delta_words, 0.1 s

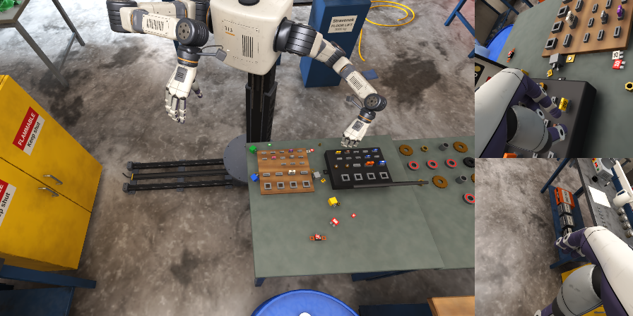R -178 639 569, 0 100 0, -46 0 -89, 96, tips 15 -12 123, 21 106 124, 4 106 125, -13 107 122, -28 104 102. L 471 1043 677, 1 100 -8, 70 5 71, 2, tips 15 -34 124, 16 -59 126, 6 -43 74, -10 -40 66, -21 -39 59. Base. Camera 2019, -3 86 50, 100 4 0

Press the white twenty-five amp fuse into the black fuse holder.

R right 0 L left 21 down 5 away 3 cw 17 tipright 1t500500500i500500500m500500500r500500500l501500500 B500500500
